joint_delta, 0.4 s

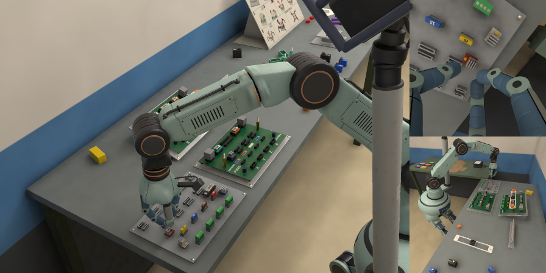R joints -61 36 67 -9 72 -43, 293 520 66, -1 1 -100, -28 96 1, 15, tips 0 -32 146, 7 3 146, -7 3 146. Torso joints 154. Base. Camera -335 869 820, 64 -50 -59, -64 -76 -6

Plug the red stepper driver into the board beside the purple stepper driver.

R501505508501484500498t500500501i499500500m501500500 B500500500
